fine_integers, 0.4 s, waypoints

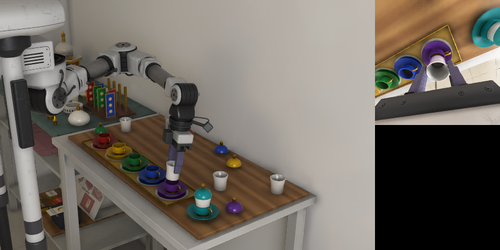R 537 -219 864, -13 4 -99, -26 -97 0, 46. Base. Camera -272 -1380 1555, 55 75 -37, 81 -59 1
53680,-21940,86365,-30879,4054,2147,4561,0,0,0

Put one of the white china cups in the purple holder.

53711,-21910,85920,-30903,4066,1944,4018,51,-43,2
